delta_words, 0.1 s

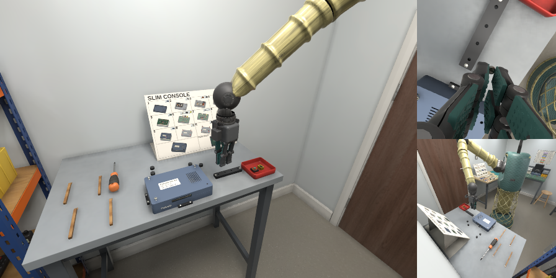R 59 374 591, 1 100 1, 61 0 -80, 7. Base. Camera 472, 0 44 90, 100 -1 0

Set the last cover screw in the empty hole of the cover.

R left 41 down 4 near 47 ccw 6 close 2 B500500500
